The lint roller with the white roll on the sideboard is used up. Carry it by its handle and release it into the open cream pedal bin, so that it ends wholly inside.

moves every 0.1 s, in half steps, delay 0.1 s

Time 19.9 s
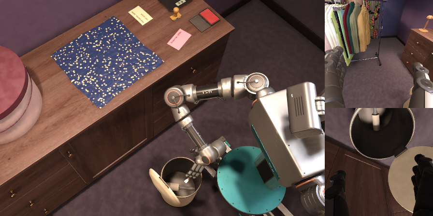C564 R549924378454589496492491401126t500424645i523574647m500574647r477574647e523834434 L624763254411526464463500593126t500576645i523426647m500426647r477426647e716810237

hold
hold
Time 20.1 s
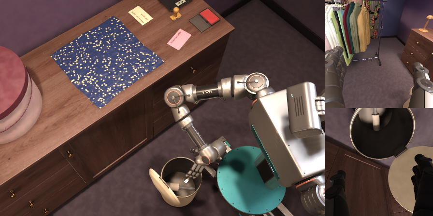C564 R549924378454589496492491401126t500424645i523574647m500574647r477574647e523834434 L624763254411526464463500593126t500576645i523426647m500426647r477426647e716810237

hold
hold
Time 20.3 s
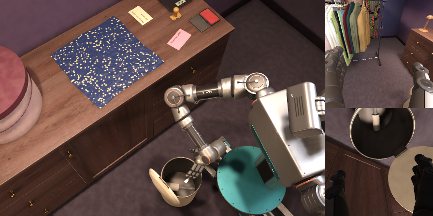C564 R549924378454589496492491401126t500424645i523574647m500574647r477574647e523834434 L624763254411526464463500593126t500576645i523426647m500426647r477426647e716810237

done
